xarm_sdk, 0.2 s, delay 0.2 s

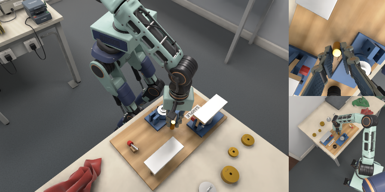R 425 -312 70, 1 -1 -100, -90 -43 -1, 19. Camera 535 -726 777, -30 53 -79, 87 50 0
arm.set_servo_cartesian([425.1, -312.1, 69.9, -179.6, -0.6, -64.8])
arm.set_gripper_position(114)

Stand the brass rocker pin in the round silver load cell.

arm.set_servo_cartesian([385.0, -285.7, 122.9, -179.5, -0.7, -65.3])
arm.set_gripper_position(0)
